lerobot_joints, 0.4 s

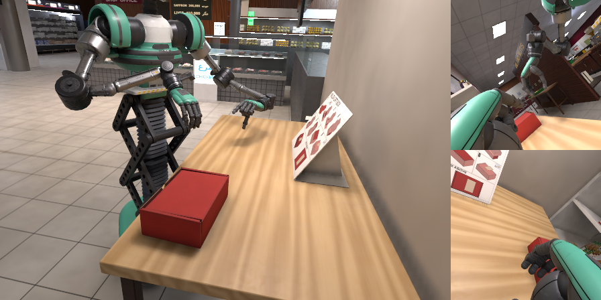R joints 28 45 -55 136 5 -91 70, 391 -112 167, 14 -1 -99, 99 -10 14, 47, tips 15 16 124, 21 77 125, 4 77 125, -13 78 121, -27 80 109. L joints 17 40 -21 77 128 -84 -98, 410 165 132, -1 -74 -67, 2 67 -74, 72, tips 15 12 123, 16 -106 124, 6 -43 75, -10 -40 66, -22 -39 59. Torso joints 332. Base. Camera 1128 -798 487, -59 71 -39, 76 65 4
{"right_j1.pos": 28.0, "right_j2.pos": 45.5, "right_j3.pos": -55.3, "right_j4.pos": 135.9, "right_j5.pos": 4.8, "right_j6.pos": -91.1, "right_j7.pos": 70.2, "right_grip.pos": 48, "right_thumb_x.pos": 15.2, "right_thumb_y.pos": 15.8, "right_thumb_z.pos": 124.1, "right_index_x.pos": 21.0, "right_index_y.pos": 77.5, "right_index_z.pos": 125.1, "right_middle_x.pos": 3.7, "right_middle_y.pos": 77.2, "right_middle_z.pos": 125.2, "right_ring_x.pos": -12.8, "right_ring_y.pos": 78.4, "right_ring_z.pos": 121.3, "right_little_x.pos": -27.4, "right_little_y.pos": 79.8, "right_little_z.pos": 109.4, "left_j1.pos": 17.4, "left_j2.pos": 39.5, "left_j3.pos": -20.9, "left_j4.pos": 76.8, "left_j5.pos": 127.9, "left_j6.pos": -83.5, "left_j7.pos": -98.5, "left_grip.pos": 75, "left_thumb_x.pos": 15.1, "left_thumb_y.pos": 12.1, "left_thumb_z.pos": 123.1, "left_index_x.pos": 15.7, "left_index_y.pos": -105.8, "left_index_z.pos": 123.7, "left_middle_x.pos": 5.8, "left_middle_y.pos": -43.1, "left_middle_z.pos": 74.7, "left_ring_x.pos": -9.9, "left_ring_y.pos": -40.3, "left_ring_z.pos": 65.8, "left_little_x.pos": -21.6, "left_little_y.pos": -38.9, "left_little_z.pos": 59.4, "t1.pos": 332.2, "forward.pos": 0.0, "left.pos": 0.0, "turn_left.pos": 0.0}

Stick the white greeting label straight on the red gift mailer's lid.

{"right_j1.pos": 28.0, "right_j2.pos": 45.5, "right_j3.pos": -55.2, "right_j4.pos": 135.9, "right_j5.pos": 4.9, "right_j6.pos": -91.0, "right_j7.pos": 70.2, "right_grip.pos": 48, "right_thumb_x.pos": 15.3, "right_thumb_y.pos": 15.8, "right_thumb_z.pos": 124.1, "right_index_x.pos": 21.0, "right_index_y.pos": 77.6, "right_index_z.pos": 125.1, "right_middle_x.pos": 4.1, "right_middle_y.pos": 77.4, "right_middle_z.pos": 125.2, "right_ring_x.pos": -12.7, "right_ring_y.pos": 77.7, "right_ring_z.pos": 121.8, "right_little_x.pos": -27.7, "right_little_y.pos": 79.1, "right_little_z.pos": 109.3, "left_j1.pos": 1.1, "left_j2.pos": 43.1, "left_j3.pos": -4.9, "left_j4.pos": 80.4, "left_j5.pos": 134.3, "left_j6.pos": -72.4, "left_j7.pos": -103.6, "left_grip.pos": 54, "left_thumb_x.pos": 15.2, "left_thumb_y.pos": -2.7, "left_thumb_z.pos": 124.4, "left_index_x.pos": 15.5, "left_index_y.pos": -90.8, "left_index_z.pos": 125.2, "left_middle_x.pos": 5.8, "left_middle_y.pos": -43.1, "left_middle_z.pos": 74.6, "left_ring_x.pos": -10.0, "left_ring_y.pos": -39.7, "left_ring_z.pos": 65.8, "left_little_x.pos": -21.4, "left_little_y.pos": -38.9, "left_little_z.pos": 59.3, "t1.pos": 332.2, "forward.pos": 0.0, "left.pos": 0.0, "turn_left.pos": 0.0}
